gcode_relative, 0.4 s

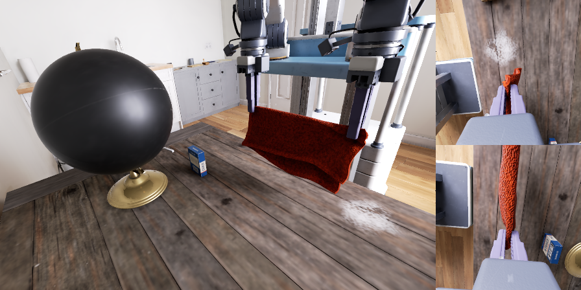R 668 44 198, 1 0 -100, 100 0 1, 8. L 666 305 197, 0 0 -100, 100 0 0, 7. Camera 1092 426 381, -53 -71 -46, -77 63 -9

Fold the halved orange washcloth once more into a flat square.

T1 G91 G1 X-11.7 Y-0.2 Z-0.7 A0.0 B0.0 C0.0 S6.7
T2 G91 G1 X-12.3 Y0.9 Z-0.4 A0.0 B0.0 C0.0 S7.0
